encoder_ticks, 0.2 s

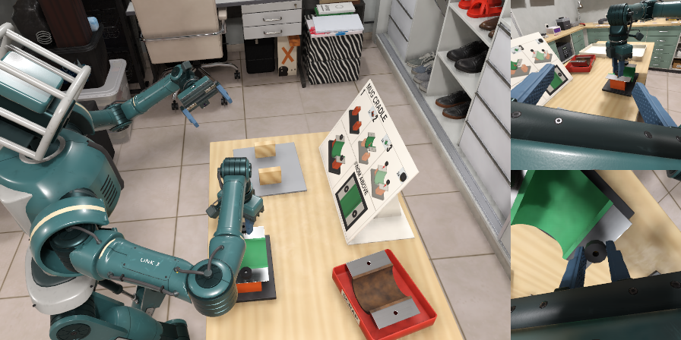R joints 91 49 -88 112 -89 92 -150, 421 -192 103, 0 1 -100, -55 84 1, 29. L joints 39 44 -19 104 124 -64 110, 467 124 265, 11 -99 -7, -94 -8 -33, 110. Torso joints 379. Base. Camera 207 -893 997, 25 68 -69, 91 -41 -6
3079,2611,1050,3328,1041,3094,341,29,2487,2545,1828,3233,3458,1324,3302,110,379,0,0,2048

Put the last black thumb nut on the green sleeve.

3075,2611,1048,3328,1037,3090,341,0,2487,2544,1828,3233,3458,1324,3302,110,379,0,0,2048
